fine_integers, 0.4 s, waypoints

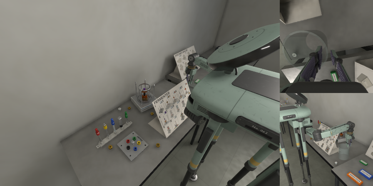R 529 -438 154, 0 0 -100, 98 -20 0, 26. Base. Camera 31 601 862, 61 -51 -61, -67 -74 -4
52931,-43763,15426,-24297,-19856,27,2572,0,0,0

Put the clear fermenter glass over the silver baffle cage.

52942,-43763,15494,-24247,-20005,-59,0,-5,-4,-7
